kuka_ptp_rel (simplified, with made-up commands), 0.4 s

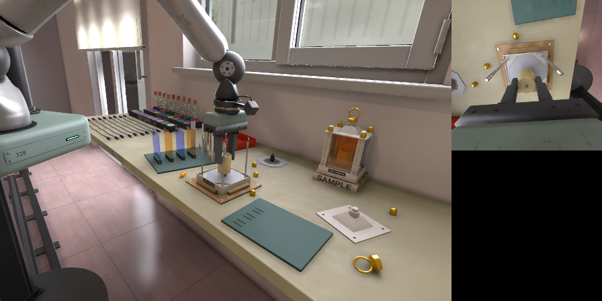R joints -28 45 -12 95 13 41 42, 564 184 823, 0 0 -100, -53 -85 0, 36. Torso joints 497. Base. Camera 715 -400 1052, -23 91 -33, 96 26 5

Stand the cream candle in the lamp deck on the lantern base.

PTP_REL {A1 0.21, A2 1.18, A3 0.31, A4 0.04, A5 0.27, A6 -1.24, A7 -0.20}
GRIP(32.9)
